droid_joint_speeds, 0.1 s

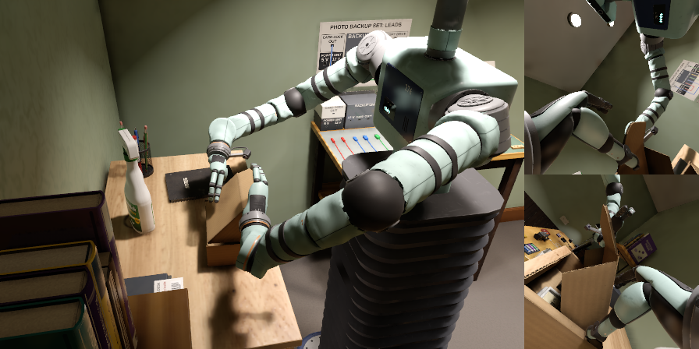R joints 37 35 -39 81 -85 52 95, 499 -53 101, 19 51 -84, 15 83 54, 77, tips 13 -5 104, 18 84 106, 4 85 105. L joints 78 49 -116 84 22 88 -4, 417 60 198, 1 -92 -38, 17 38 -91, 81, tips 13 9 104, 18 -86 105, 3 -87 105. Torso joints 424. Base. Camera 549 881 773, -15 -83 -54, -98 17 1

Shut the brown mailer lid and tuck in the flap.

[-0.01, -0.01, 0.00, -0.01, 0.00, 0.00, -0.01, 0.00, -0.005, 0.019, 0.008, 0.000, 0.000, 0.000, 0.000, 0.000, 0.000, -0.20, -0.15, -0.04, -0.17, -0.01, 0.10, 0.04, 0.00, 0.000, 0.000, 0.000, 0.000, 0.000, 0.000, 0.000, 0.000, 0.000, 0.004, 0.000, 0.000, 0.00]
